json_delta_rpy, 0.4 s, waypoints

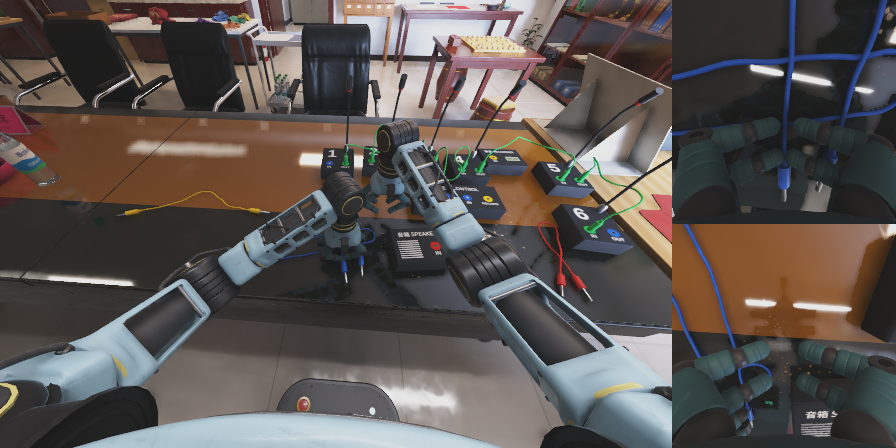R 583 -94 41, 0 0 -100, 8 -100 0, 24, tips 19 -20 109, 19 20 109, -19 20 109, -19 -20 109. L 452 13 -6, 1 0 -100, 18 -98 0, 10, tips 19 15 108, 19 -11 108, -19 -8 111, -19 9 110. Base. Head 4 50. Camera 130 5 510, 64 4 -77, 7 -100 0

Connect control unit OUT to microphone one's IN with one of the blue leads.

{"right": {"position": {"x": 0.5, "y": 0.0, "z": -0.3}, "thumb": {"thumb_x": 0.0, "thumb_y": 0.0, "thumb_z": -0.1}, "index": {"index_x": 0.0, "index_y": -0.4, "index_z": 0.0}, "middle": {"middle_x": 0.0, "middle_y": 0.1, "middle_z": -0.1}, "ring": {"ring_x": 0.0, "ring_y": -0.1, "ring_z": 0.0}}, "left": {"position": {"x": 0.0, "y": 0.1, "z": -3.4}, "rotation": {"roll": 0.1, "pitch": 0.4, "yaw": 0.0}, "grip": 0.00, "thumb": {"thumb_x": 0.0, "thumb_y": -7.3, "thumb_z": -4.0}, "index": {"index_x": 0.0, "index_y": 12.2, "index_z": -7.5}, "middle": {"middle_x": 0.0, "middle_y": 11.6, "middle_z": -10.3}, "ring": {"ring_x": 0.0, "ring_y": -11.1, "ring_z": -10.3}}, "base": {"forward": 0.1, "left": 0.0, "turn_left": 0.0}, "head": {"pan": 0.2, "tilt": 0.0}}
